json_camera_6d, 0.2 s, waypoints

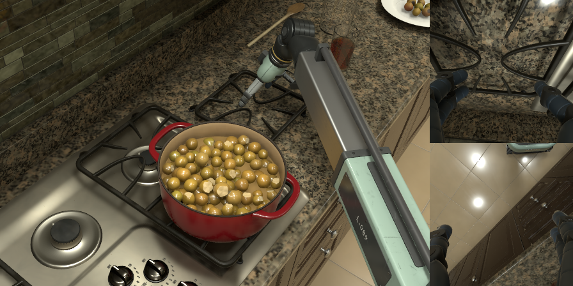R 706 -96 1218, -5 70 71, -99 6 -14, 126, tips 0 -75 146, 12 74 147, -12 74 147. L 104 -135 1376, -33 45 83, -60 58 -55, 86, tips 0 52 146, 12 -51 147, -12 -51 147. Camera 981, 5 -70 -71
{"right": {"position": [0.706, -0.096, 1.218], "rotation": [0.140, 0.707, -0.693, -0.989, 0.061, -0.137], "gripper": 0.126, "thumb": [0.000, -0.075, 0.146], "index": [0.012, 0.074, 0.147], "middle": [-0.012, 0.074, 0.147]}, "left": {"position": [0.104, -0.135, 1.376], "rotation": [0.729, 0.680, -0.079, -0.600, 0.579, -0.552], "gripper": 0.086, "thumb": [0.000, 0.052, 0.146], "index": [0.012, -0.051, 0.147], "middle": [-0.012, -0.051, 0.147]}}

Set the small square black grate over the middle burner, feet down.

{"right": {"position": [0.705, -0.096, 1.218], "rotation": [0.140, 0.707, -0.693, -0.989, 0.061, -0.137], "gripper": 0.126, "thumb": [0.000, -0.075, 0.146], "index": [0.012, 0.074, 0.147], "middle": [-0.012, 0.074, 0.147]}, "left": {"position": [0.129, -0.127, 1.399], "rotation": [0.717, 0.694, -0.068, -0.610, 0.576, -0.544], "gripper": 0.087, "thumb": [0.000, 0.053, 0.146], "index": [0.012, -0.051, 0.147], "middle": [-0.012, -0.052, 0.147]}}
